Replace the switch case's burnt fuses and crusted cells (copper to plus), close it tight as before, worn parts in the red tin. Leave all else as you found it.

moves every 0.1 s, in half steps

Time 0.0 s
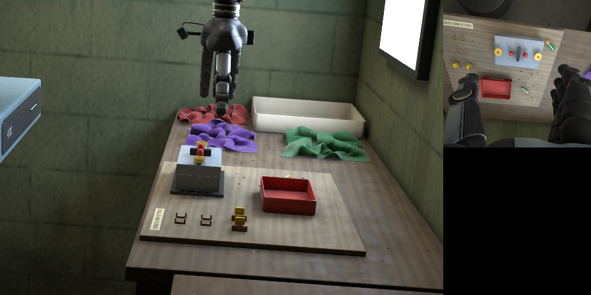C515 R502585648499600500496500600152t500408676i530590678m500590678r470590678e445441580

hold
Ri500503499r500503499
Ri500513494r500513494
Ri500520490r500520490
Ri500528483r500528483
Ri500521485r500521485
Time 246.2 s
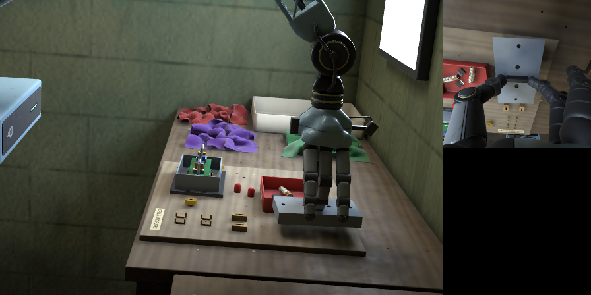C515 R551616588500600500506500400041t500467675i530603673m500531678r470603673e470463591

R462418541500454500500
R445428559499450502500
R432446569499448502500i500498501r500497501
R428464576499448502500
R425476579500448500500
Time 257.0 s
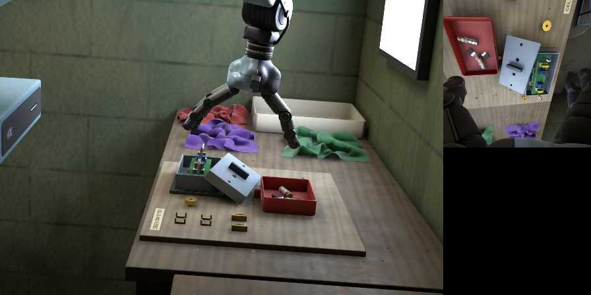C515 R515604639489599501401489508152t500385660i530618660m500612665r470619660e475463562

Rt500495496
Rt500496496
hold
R500498500498504499500t500505504i500497501m500497501r500497501
R500490500494518500500t500509508i500493503m500493504r500493504
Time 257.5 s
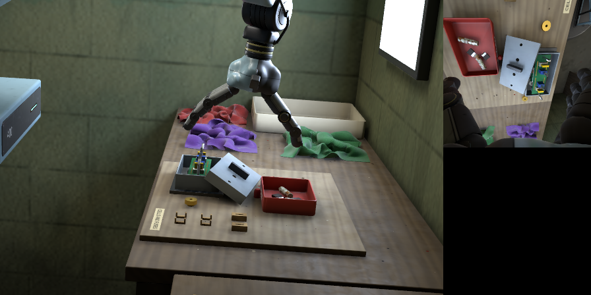C515 R515604639489599500401489511152t500383658i530616661m500615662r470617661e475462562

R502484501489538500500t500513511i500491506m500491506r500490506
R509480499483560500500t500512510i500490507m500490508r500489508
R516488497478578503500t500506504i500490508m500494504r500489508
R516510497473588509500t500505503i500494504m500494504r500494504
R513534498473594516500t500503502i500499500m500498501r500499500
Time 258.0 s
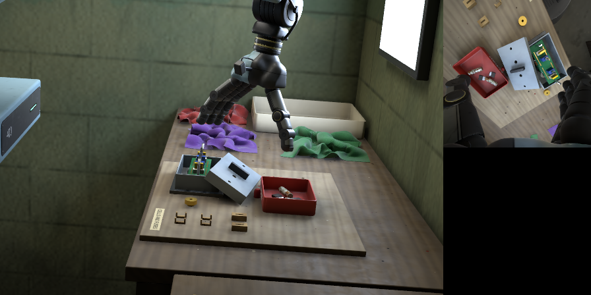C515 R518602638481598491428493569152t500395668i530603670m500604670r470603670e473461573

R511546500474596518500t500509505i500498500m500496502r500498501
R507544498477596522500t500500501i500498502m500499501
R506544496484596526500t500503502i500499501m500499501
R506544494489590526500t500513506i500493504m500493504r500493504
R504536495494574523500t500499499i500499501m500499501r500499501
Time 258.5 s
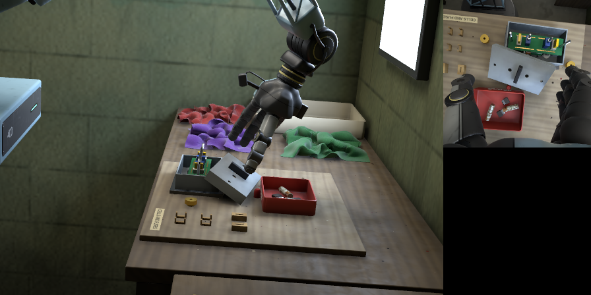C515 R519614638456590501504501600152t500404673i530600672m500599672r470599672e483474579

R501526496498556516500
R501516498500534511500
R501508498502516505500
R500502500501506503500
hold
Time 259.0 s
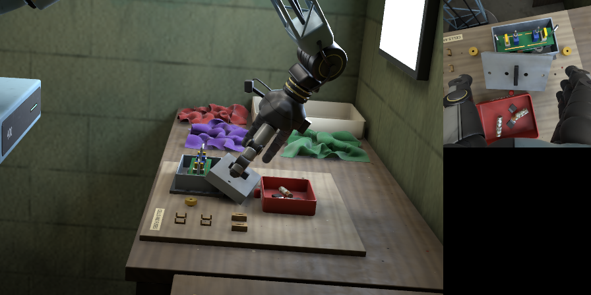C515 R519617638451587511527502596152t500397669i530601672m500601672r470601672e487479575

hold
hold
hold
R491514501
R485528501
R480534501
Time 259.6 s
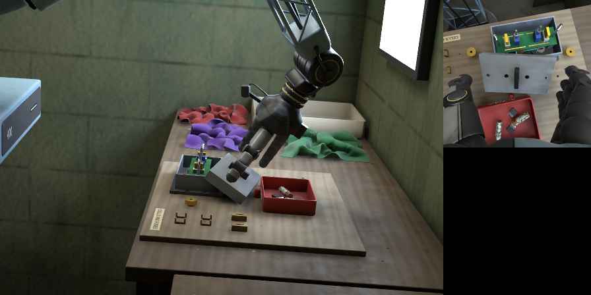C515 R517620638451587511526503596152t500397669i530601672m500601672r470601672e488480575

R484530503
R486526503
R489520502
R491514501
R494508500
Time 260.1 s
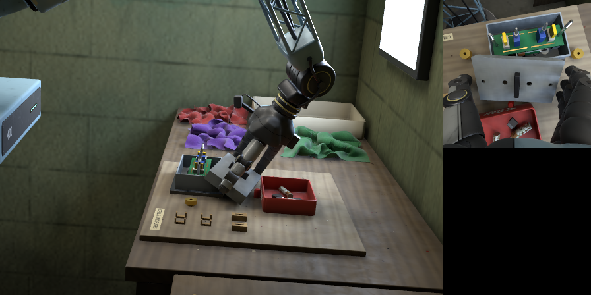C515 R514626639451587511526502596152t500397669i530601672m500601672r470601672e489482576

R497504501
R500502500
R500500500
hold
Rt500501500i500497501m500498501r500499501
Rt500504503i500494504m500494504r500495503
Rt500508505i500491505m500491505r500492505
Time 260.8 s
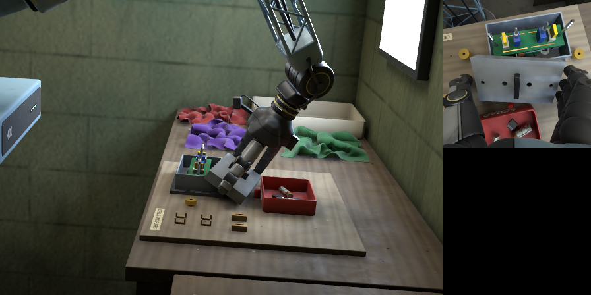C515 R514626639451587511526502596152t500398670i530599673m500599673r470600673e489482576

Rt500510506i500489505m500489505r500489505
Rt500511504i500488503m500489503r500489503
Rt500510503i500491502m500490502r500489502
Rt500499500i500497502m500497502r500497502
Rt500508504i500494503m500494503r500495503
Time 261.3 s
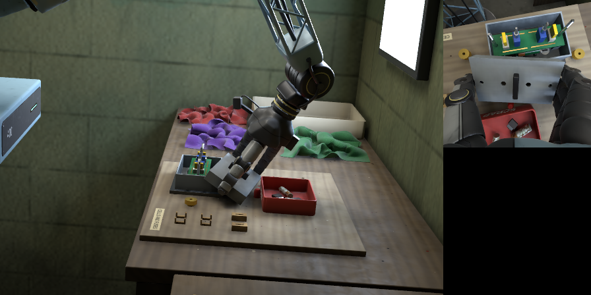C515 R514626639451587511526502596152t500404674i530588678m500588678r470588678e489482576

Rt500518507i500490504m500490504r500490504
Rt500523508i500489503m500489503r500489503
Rt500526509i500486503m500486503r500486503
R500498500i500485503m500486503
R500494500i500486503
R500488500
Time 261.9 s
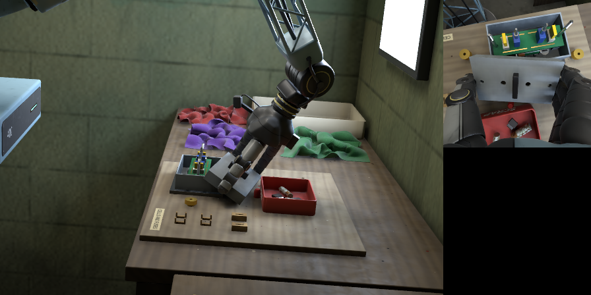C515 R514626639451587511526503596152t500405675i530586678m500586678r470586678e489482576

R498482499501500498500
R498474499500498494500
R498466499498496487500
R495458502496490477500
R494454504493484466500
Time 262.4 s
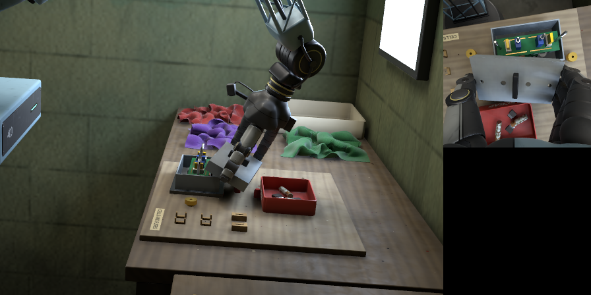C515 R514618639462592508522501598152t500405675i530586678m500586678r470586678e482473577

R489454507492482457500
R487456508493480455500
R484462509495482460500
R486470510497484467500
R488480509498490476500
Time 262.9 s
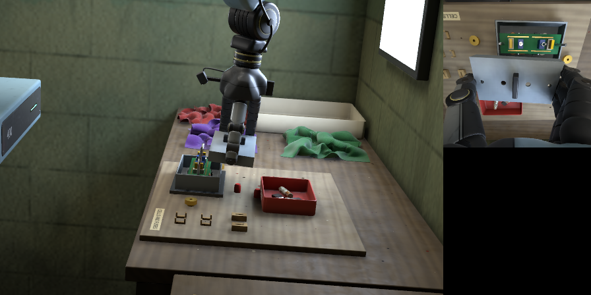C515 R511609641495600500507500600152t500405675i530586678m500586678r470586678e462454585

R491486507499494485500
R496494505499496491500
hold
hold
hold
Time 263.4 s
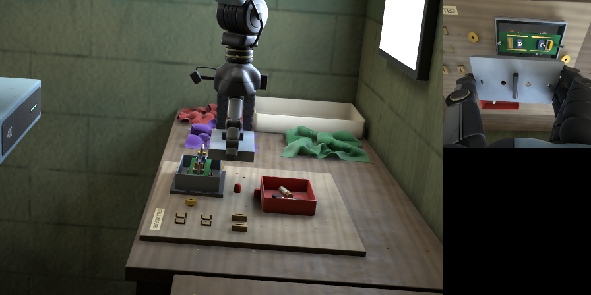C515 R511608642500600500505500600152t500405675i530586678m500586678r470586678e457451587

R487500506
R472500513
R456498522498500499500
R446498525
R446500527497498501500
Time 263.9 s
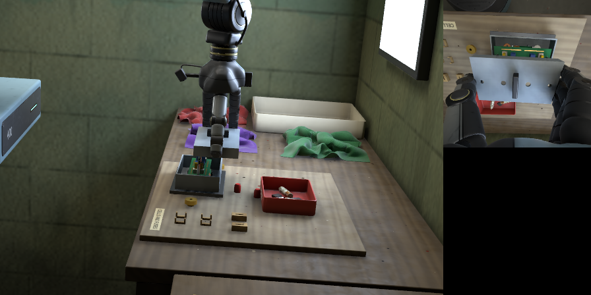C515 R501608646501600499505501600152t500405675i530586678m500586678r470586678e453449591

R451504523
R467506516
R477506511
R488504504
hold
